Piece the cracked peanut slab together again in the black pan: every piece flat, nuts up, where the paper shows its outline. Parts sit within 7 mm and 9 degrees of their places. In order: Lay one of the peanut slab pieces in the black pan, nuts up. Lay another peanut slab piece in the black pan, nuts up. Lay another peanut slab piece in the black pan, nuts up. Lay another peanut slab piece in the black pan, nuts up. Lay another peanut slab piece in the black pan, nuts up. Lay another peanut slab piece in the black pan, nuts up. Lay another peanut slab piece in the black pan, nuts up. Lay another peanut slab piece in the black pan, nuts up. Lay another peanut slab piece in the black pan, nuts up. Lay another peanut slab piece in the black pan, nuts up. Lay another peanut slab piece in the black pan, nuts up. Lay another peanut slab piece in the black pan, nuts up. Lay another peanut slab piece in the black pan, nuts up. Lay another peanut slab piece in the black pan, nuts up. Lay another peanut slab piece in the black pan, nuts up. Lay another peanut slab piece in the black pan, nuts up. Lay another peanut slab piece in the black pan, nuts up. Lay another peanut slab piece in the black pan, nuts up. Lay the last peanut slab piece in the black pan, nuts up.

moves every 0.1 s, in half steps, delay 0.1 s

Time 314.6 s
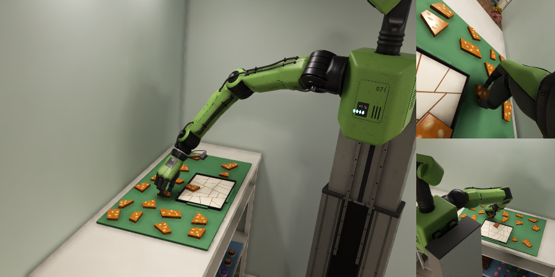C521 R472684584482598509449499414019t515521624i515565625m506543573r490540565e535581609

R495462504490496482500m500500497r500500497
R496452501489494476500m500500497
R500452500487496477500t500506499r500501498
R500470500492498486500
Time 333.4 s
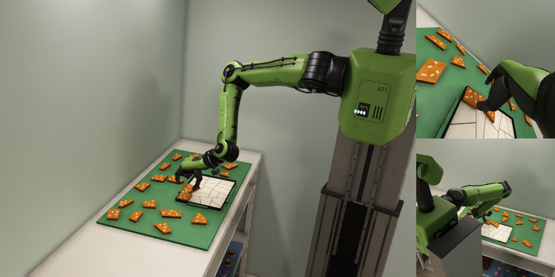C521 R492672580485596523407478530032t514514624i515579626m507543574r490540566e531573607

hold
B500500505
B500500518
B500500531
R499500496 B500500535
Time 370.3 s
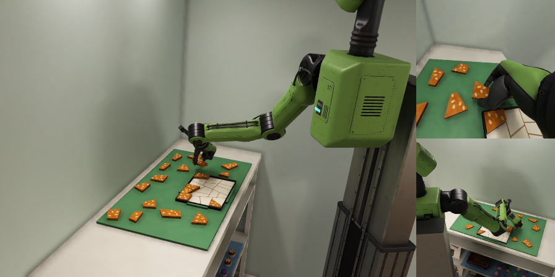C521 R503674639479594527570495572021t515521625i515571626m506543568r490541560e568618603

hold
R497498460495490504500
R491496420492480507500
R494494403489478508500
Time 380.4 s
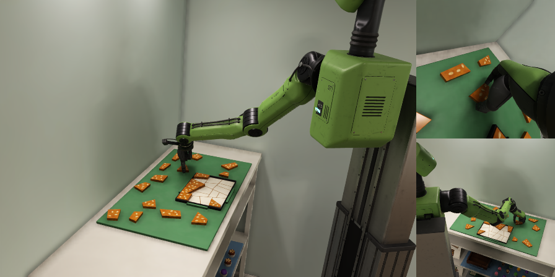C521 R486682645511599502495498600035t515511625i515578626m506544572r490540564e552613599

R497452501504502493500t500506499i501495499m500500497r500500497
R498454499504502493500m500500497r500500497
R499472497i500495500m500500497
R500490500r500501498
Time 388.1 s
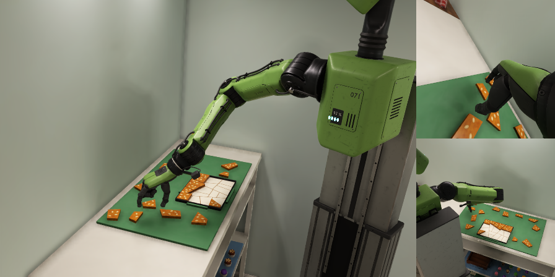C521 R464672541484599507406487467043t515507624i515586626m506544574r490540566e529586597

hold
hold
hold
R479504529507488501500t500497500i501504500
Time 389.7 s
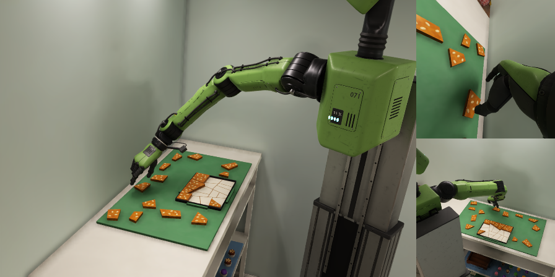C521 R449674594470593520444500417048t515504624i516590626m506544574r490540566e525577598

hold
R500500500500500500500
hold
hold
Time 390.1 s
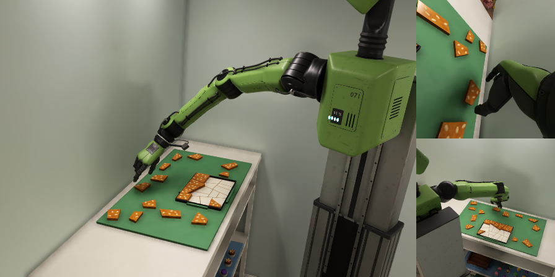C521 R449674597469593520445500417048t515504624i516590626m506544574r490540566e526578598

hold
hold
R499498498
hold
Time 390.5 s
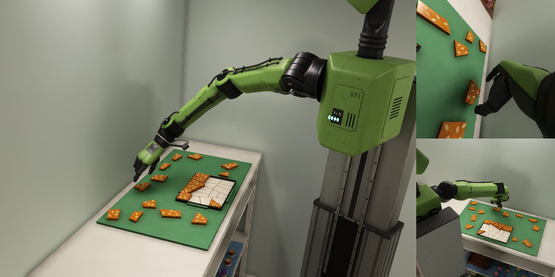C521 R449674597469593520445500417048t515504624i516590626m506544574r490540566e526578598

hold
hold
R502526499506502512500
R502552499513504520500t500502500i500497500
R505554497512504519500t500505500m500500499
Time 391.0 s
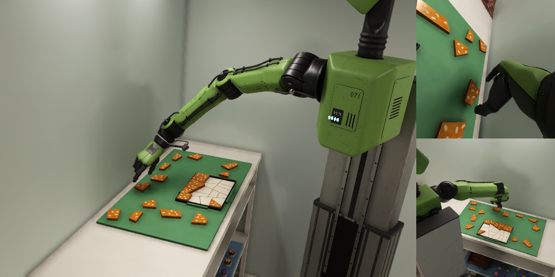C521 R449676597466592522445499417048t515504624i516590626m506544574r490540566e527581598

R503538496507502514500t500502500m500500501
R501522497t500504500i500497500m500500499
Rt500499500i499500500m500500501
hold
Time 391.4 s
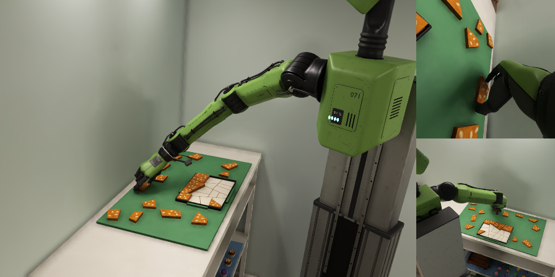C521 R449684596457586528443498418043t515507624i516586626m506544574r490540566e532591596

R500502500500500500500t501504501i500497500
Rt501505501
Rt501505500
Rt501503500i500496500
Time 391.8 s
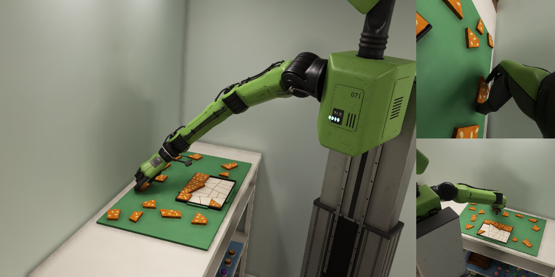C521 R449684596457586528443499418040t514508625i515583626m506544575r490540566e532591596

Ri500496500
Rt501504500i500496500
Ri500495500
Ri500499500
Rt501503500i500496499m500500499
Rt501505500i500495499m500500497r500500497
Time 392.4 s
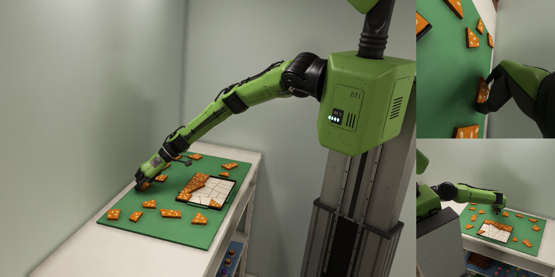C521 R449684596457586528443499418038t514509624i515579626m506544575r490540566e532591596

R498496501i500494499
R498478501496498493500t501506500m500500497r500500497
R496460502493498486500t501506500m500500497r500500497
R498450501489496483500m500500497
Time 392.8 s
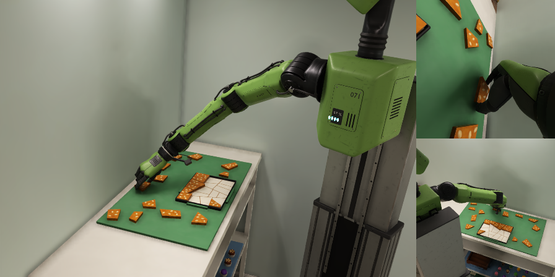C521 R449683597459587527443499418037t515509624i515578625m506544572r490540563e531589597

R498452501489496483500t500506500m500500497r500501498
R499470498494498488500
hold
hold
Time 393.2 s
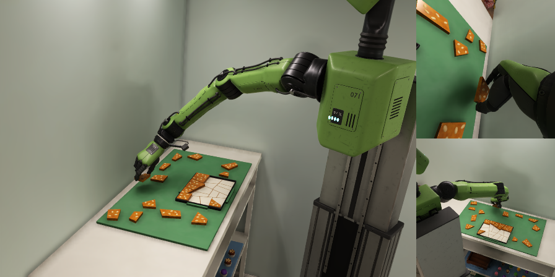C521 R449674596469593520445500416036t515510625i515578625m506544568r490541560e525578598

hold
R500494500
R500482500e500484500
R500466500e500468500
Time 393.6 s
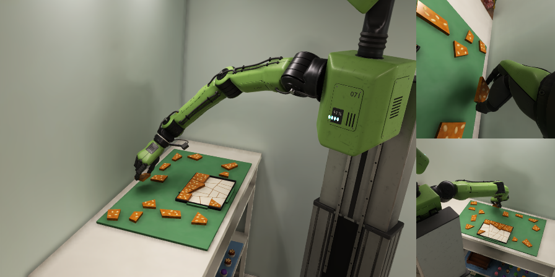C521 R449672596469593520445500416036t515510625i515578625m506544568r490541560e525576598

R502452499e497454499
R504446498e496448500
R504446498t499505500i501495500e496448500
R502450499e497454499
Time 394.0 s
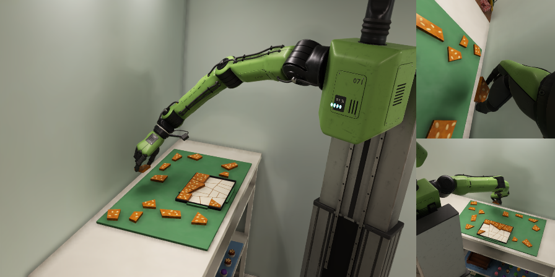C521 R449663596470593520445500416036t515510625i515578625m506544568r490541560e525568598

R503462501e505462502
R504480500e507480501
hold
hold
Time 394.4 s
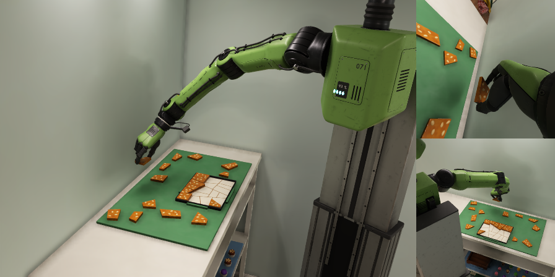C521 R449657596469593520445500416036t514510625i515578625m506544568r490541560e526561598

hold
hold
hold
B500500493
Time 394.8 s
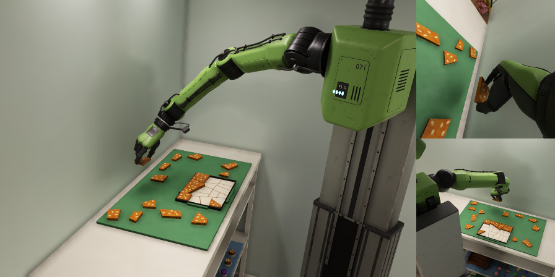C521 R449657596469593520445500416036t514510625i515578625m506544568r490541560e525561598

B500500479
R501500502 B500500464
B500500460
R502500503 B500500469
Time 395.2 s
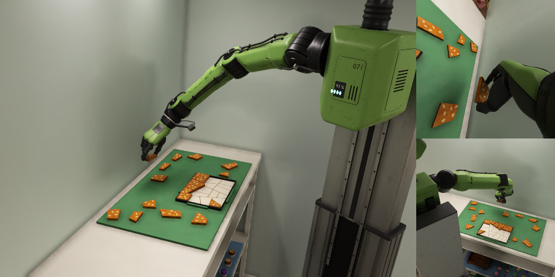C521 R457657611471593523438500422036t514510625i515578625m506544568r490541560e533561606

hold
R498498494
hold
hold
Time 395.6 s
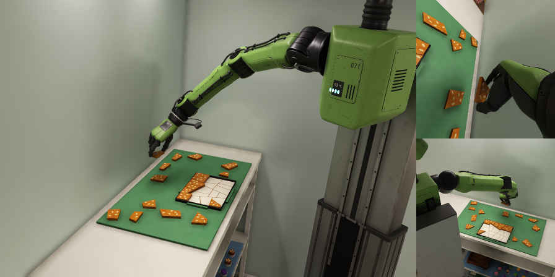C521 R459657614472593524436500423036t514510625i515578625m506544568r490541560e536561607

hold
hold
R529518471498486497500
R558534442494472494500
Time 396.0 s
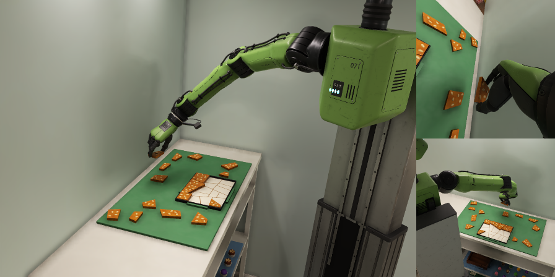C521 R461658612472593522439500420036t514510625i515578625m506544568r490541560e536561608

R572538431492466496500
R574534434493468497500
R577532435492468498500
R580528435493470500500
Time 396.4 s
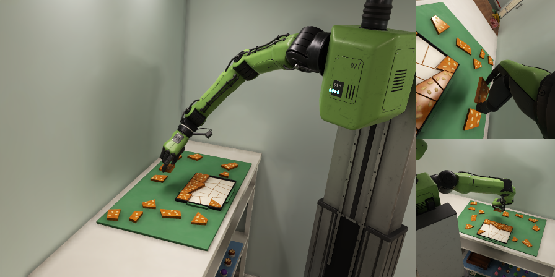C521 R477666597470595510461497408036t514510625i515578625m506544568r490541560e542564609

R580524435491470501500
R579518435492472503500t501505500
R582514436491474504500
R578510441491476504500
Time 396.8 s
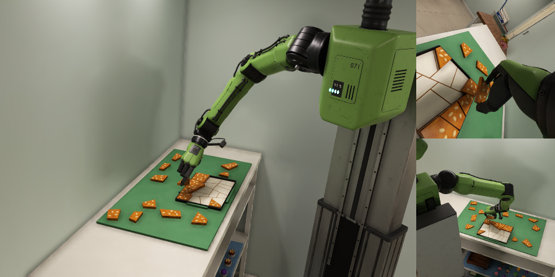C521 R494671582467594497481490402036t514510625i515578625m506544568r490541560e549566611

R551504464495486503500
R517500489498494501500
hold
R498498501499500498500
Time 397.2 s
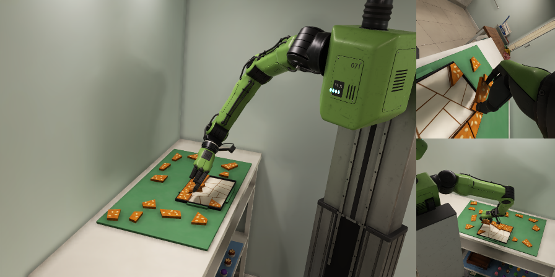C521 R501672577465593493488488401036t514510625i515578625m506544568r490541560e552566612

hold
hold
hold
hold
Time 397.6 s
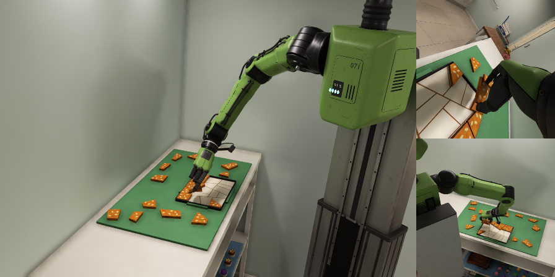C521 R501672577466594492488487402036t514510625i515578625m506544568r490541560e552566612

R499500498
hold
hold
hold
R504520502502506511500
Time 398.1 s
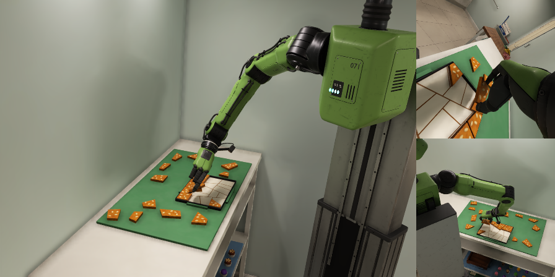C521 R501672577466594492488488402036t514510625i515578625m506544568r490541560e552566612

R505540504503510519500
R507542503503510519500
R506536498505506518500
R503528498506502516500
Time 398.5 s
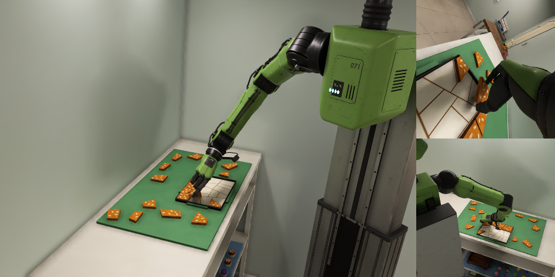C521 R501680578453588497483488402036t514510625i515578625m506544568r490541560e562577609

R501522497503500512500
R498512497
R495504496499500503500
hold
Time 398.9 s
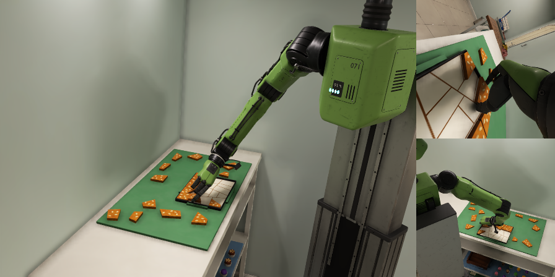C521 R501682577448585499484488402036t513510625i515578625m506544568r490541560e564581607

R499500498500500500500
R499500498
hold
hold
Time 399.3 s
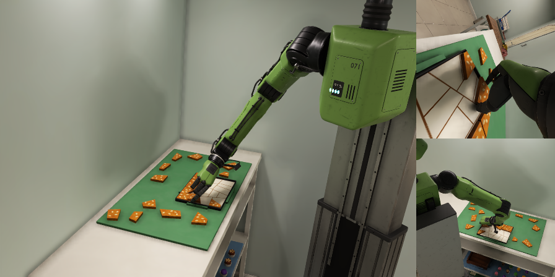C521 R500682577447585499484489402036t513510625i515578625m506544568r490541560e564581607

Rt501503500i500497500
R500498500t500501500i500499500
Rt500499500i500501500
R500494500499500498500t500497500i500502500
R498478501499498491500t500496500i500504500
